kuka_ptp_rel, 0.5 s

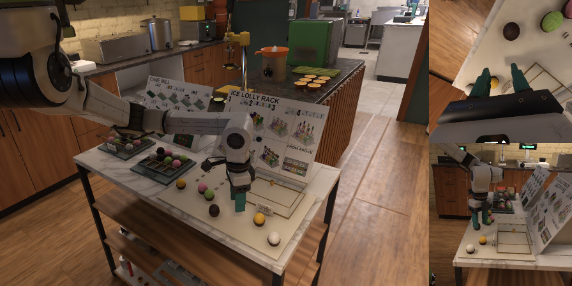R joints -48 55 95 100 -55 -92 -24, 730 -82 897, 0 0 -100, 49 87 0, 45. Torso joints 546. Base. Camera 279 -555 1450, 55 69 -47, 77 -64 -4

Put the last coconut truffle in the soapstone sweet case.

PTP_REL {A1 19.63, A2 -1.69, A3 -6.58, A4 -9.30, A5 1.47, A6 -0.01, A7 -8.19}
